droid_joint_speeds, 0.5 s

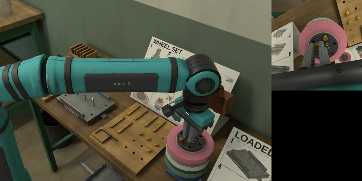R joints 61 -1 93 0 88 -32, 345 -515 1037, 0 0 -100, 48 88 0, 11. Base. Camera -211 -608 1644, 70 34 -62, 44 -90 0

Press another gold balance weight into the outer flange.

[0.00, 0.00, 0.02, 0.00, -0.03, 0.00, 1.00, 0.000, 0.000, 0.000]
